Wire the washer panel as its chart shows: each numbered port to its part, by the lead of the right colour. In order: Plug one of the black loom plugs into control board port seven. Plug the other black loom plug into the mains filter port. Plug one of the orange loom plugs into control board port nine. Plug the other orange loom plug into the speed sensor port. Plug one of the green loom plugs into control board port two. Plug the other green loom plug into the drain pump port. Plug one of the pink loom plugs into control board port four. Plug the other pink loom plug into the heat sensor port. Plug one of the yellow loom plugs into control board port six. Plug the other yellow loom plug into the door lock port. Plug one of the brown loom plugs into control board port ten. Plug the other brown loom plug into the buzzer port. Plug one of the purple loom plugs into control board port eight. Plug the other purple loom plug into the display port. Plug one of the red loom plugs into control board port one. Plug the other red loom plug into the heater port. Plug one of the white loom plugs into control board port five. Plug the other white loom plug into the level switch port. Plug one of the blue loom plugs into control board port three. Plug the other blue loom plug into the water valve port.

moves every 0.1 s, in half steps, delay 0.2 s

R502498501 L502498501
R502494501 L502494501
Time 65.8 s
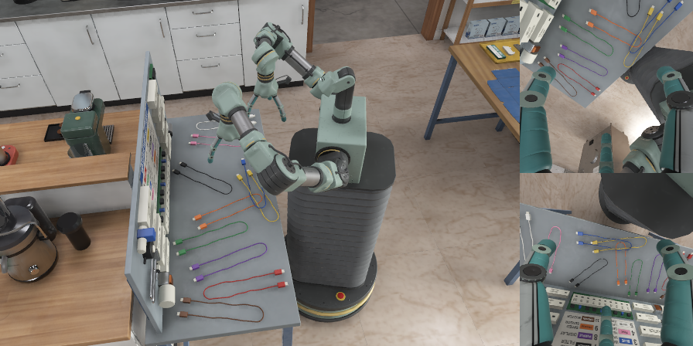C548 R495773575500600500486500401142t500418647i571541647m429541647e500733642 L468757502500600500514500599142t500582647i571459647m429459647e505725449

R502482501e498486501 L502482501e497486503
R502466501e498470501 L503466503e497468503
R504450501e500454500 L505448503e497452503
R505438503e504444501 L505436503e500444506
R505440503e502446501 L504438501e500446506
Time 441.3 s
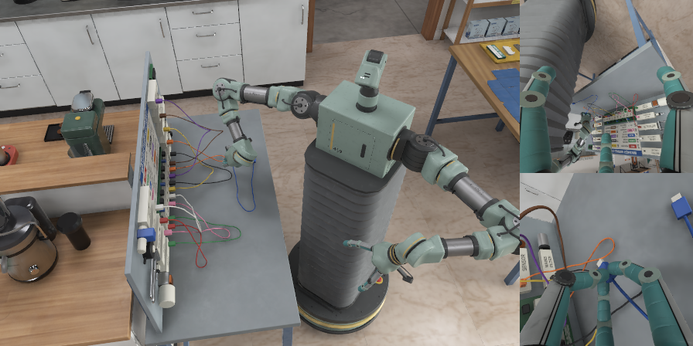C548 R448850584456568559535573442005t500496640i514503644m486503644e454771604 L572804425459585533479527406142t500582647i571459647m429459647e665751416

R454480416498458509500
R448484411498456509500i467490475m534490474
R441486409497458509500
R434488407496458507500t500508495i466490475
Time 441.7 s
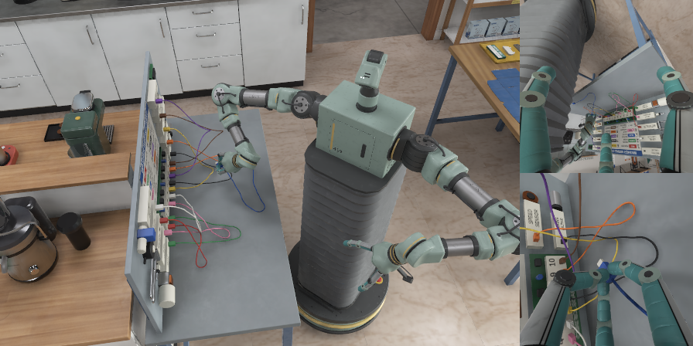C548 R439847569438565544545575452005t500496640i514503644m486503644e453775600 L572804425459585533479527406142t500582647i571459647m429459647e665751416

R430488406498458507500
R428490407499458504500
R428492407499458504500i466490474e488500474
R426494407501458502500t500507496m535490473
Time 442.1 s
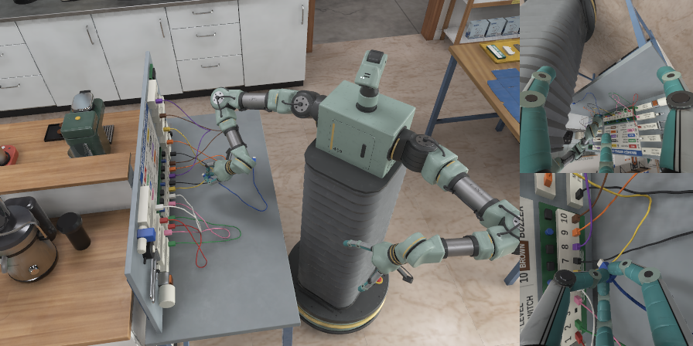C548 R427845551427563526553577464005t500496640i514503644m486503644e452777596 L572804425459585533479527406142t500582647i571459647m429459647e665751416

R427496409502458501500
R428500413506458500500
R433502418506456500500
R439506422508456500500i465490473
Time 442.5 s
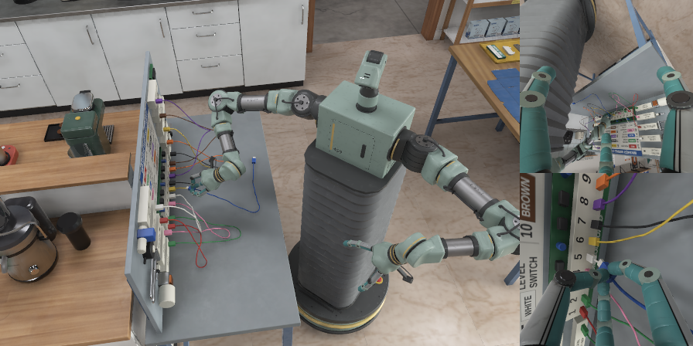C548 R413845534422562508559578480005t500496640i514503644m487503644e450777592 L572804425459585533479527406142t500582647i571459647m429459647e665751417

R448510432511456501500t500506496m535490472
R459516439511460501500
R483528457511470501500t500506497
R505536475508482500500m536490472
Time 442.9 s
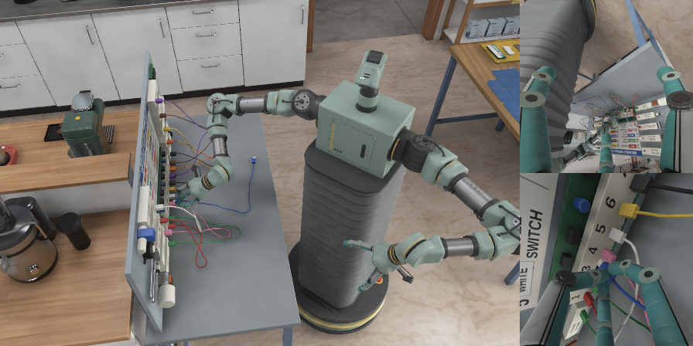C548 R403847520422561491562579501005t500496640i514503644m487503644e449778588 L572804425459585533479527406142t500582647i571459647m429459647e666751417

R514528492506492500500
R510514499t500506497
Rt500514490i468486476m532487476
hold
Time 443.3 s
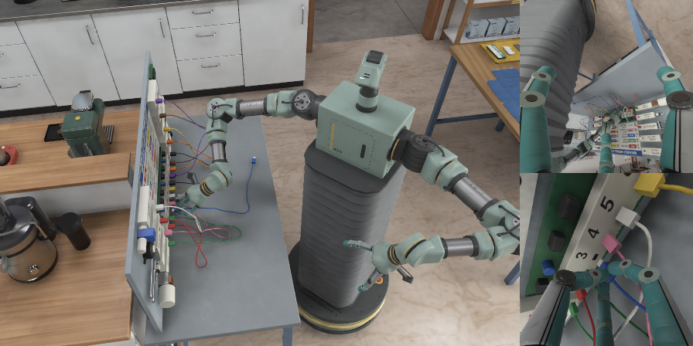C548 R403852517422562488561579510006t500496641i514503644m487503644e449781585 L572804425459585533479527406142t500582647i571459647m429459647e666751417

Rt500514491
hold
R496496499498500501500i468487476
R489496497
R484496496
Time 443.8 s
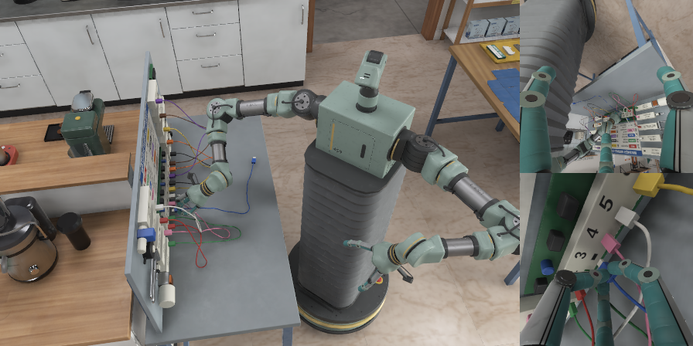C548 R403852517422562488561579509005t500496640i514503644m486503644e449781585 L572804425459585533479527406142t500582647i571459647m429459647e666751417

R484496496
R484496496
R485496498
R485498498
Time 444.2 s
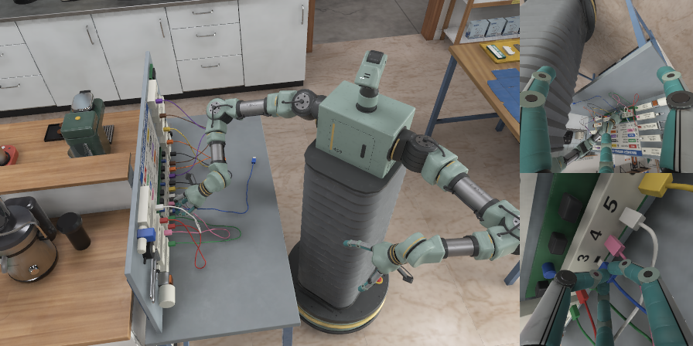C548 R400852516422562487561579509005t500497640i514503644m486503645e448781585 L572804425459585533479527406142t500582647i571459647m429459647e666751417

R485498500
hold
hold
hold
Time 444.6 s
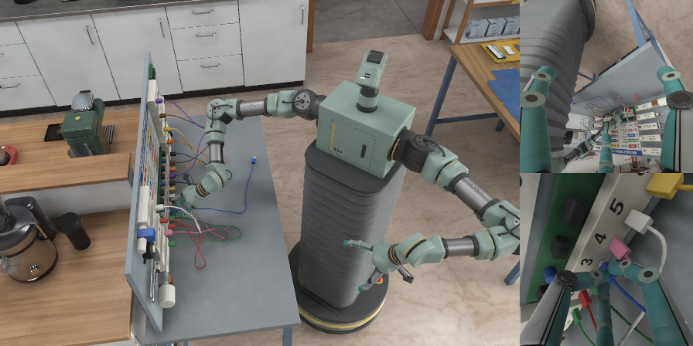C548 R399852516422562487561579509005t500497640i514503644m486503645e448780584 L572804425459585533479527406142t500582647i571459647m429459647e665751417

R487500500
R483500499
R479500500
R477500499499500502500
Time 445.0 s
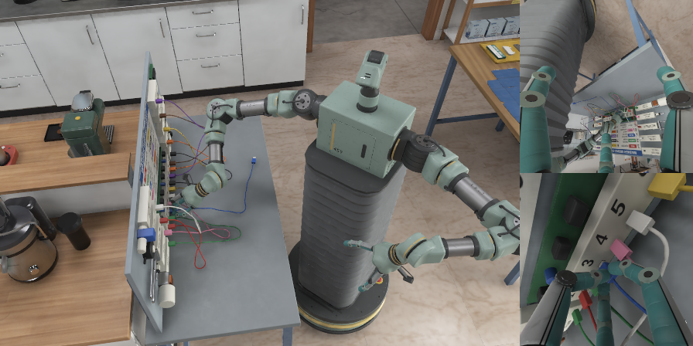C548 R398852515422562487561579509005t500497640i514504644m486503645e448781584 L572804425459585533479527406142t500582647i571459647m429459647e665751416

R477500499
R479500500
R494500502
R503498503
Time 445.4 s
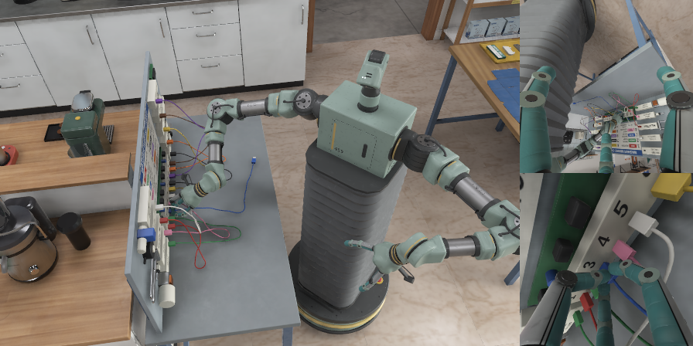C548 R397852515422562487561579509004t500498640i514504645m486504645e448781583 L572804425459585533479527406142t500582647i571459647m429459647e665751416

R504498505
R503498503
hold
hold
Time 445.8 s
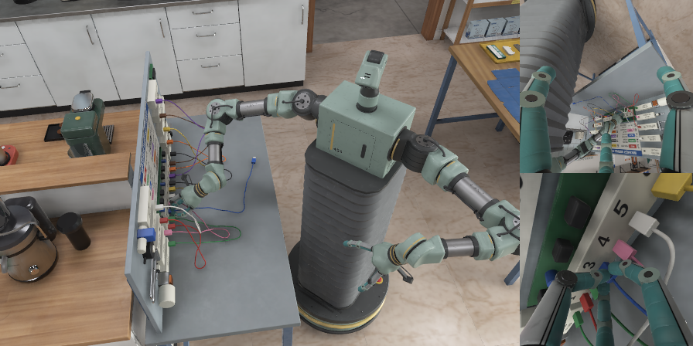C548 R397852515422561487561579509005t500497640i514504645m486503645e448781584 L571804425459585533479527406142t500582647i571459647m429459647e665751416

Rt500491500i503502499m497502499
Rt500489499i508505500m492505500
Rt500490498i507505499m493505499
Rt500495500i508506499m493506499
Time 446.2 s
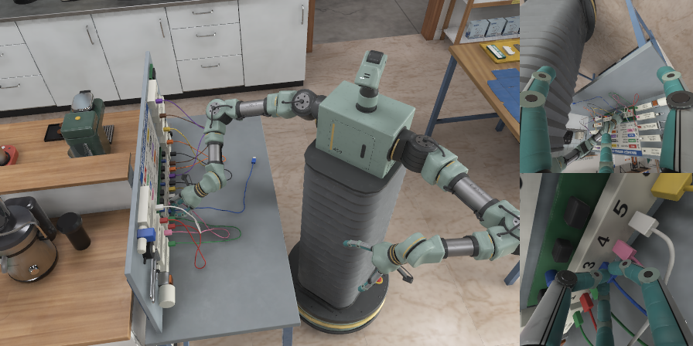C548 R397852515422561487561579509008t500494640i515504644m485503645e448781584 L572804425459585533479527406142t500582647i571459647m429459647e666751417

Rt500502501i507504501m494503501
Rt500504502i505502503m496501503
Rt500504501i500497503m501496502
Rt500503500i495493501m505492501
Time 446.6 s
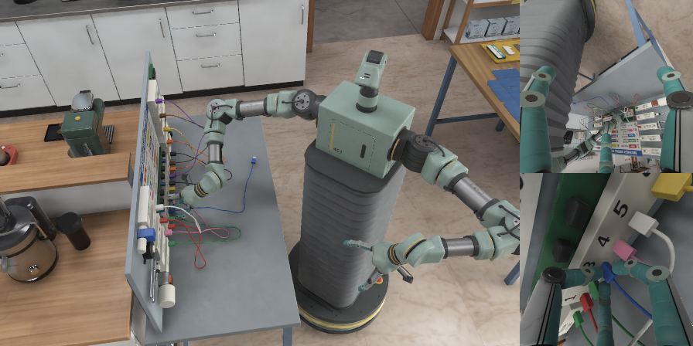C548 R397852515422561487560579509019t500488640i518508642m481508643e448781584 L572804425459585533479527406142t500582647i571459647m429459647e666751417

Ri495492501m505491501
Rt500501500i495492500m506492500
Ri496495500m505496499
Ri498498499m504500498
